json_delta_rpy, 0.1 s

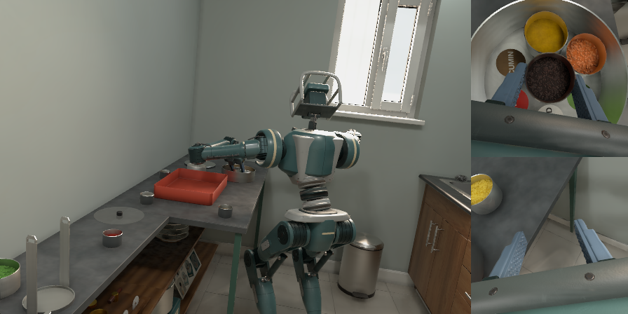R 495 -122 159, 76 10 -64, 14 -99 1, 64. L 460 181 54, 36 -46 -81, -78 -63 0, 59. Base. Camera -1479 960 545, 91 -36 -20, -34 -93 10

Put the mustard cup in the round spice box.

{"left": {"position": {"x": 0.3, "y": 0.4, "z": -3.7}, "grip": 0.46}}
